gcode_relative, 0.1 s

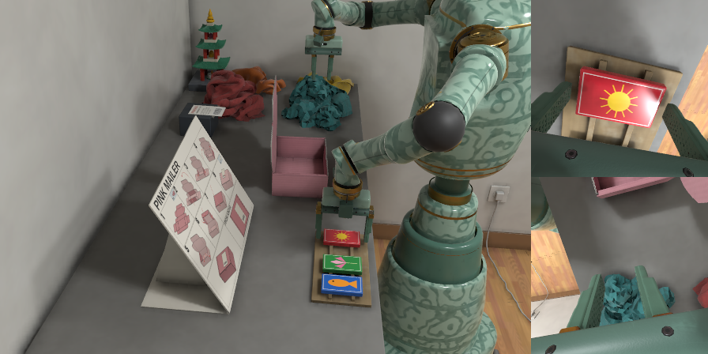R 407 -202 1041, 0 1 -100, 100 6 0, 36. L 325 348 833, 0 1 -100, -100 0 0, 106. Base. Camera 395 1504 1659, 9 -86 -50, -99 -12 2

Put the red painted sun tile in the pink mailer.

T2 G91 G1 X0.3 Y-0.5 Z-0.2 A0.0 B0.0 C0.0 S77.9
